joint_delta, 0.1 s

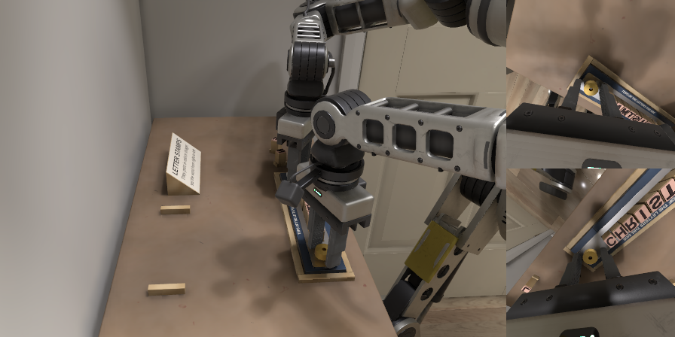R joints 39 67 -54 129 -112 91 -68, 321 -261 33, 0 0 -100, 83 55 0, 35. L joints 85 3 -102 83 -93 77 79, 412 -56 34, 0 0 -100, -2 -100 0, 35. Torso joints 385. Base. Camera 751 329 468, -42 -75 -51, -88 48 2

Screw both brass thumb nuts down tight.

R518505479500505491228500 L495501506501493505776500 B500500500
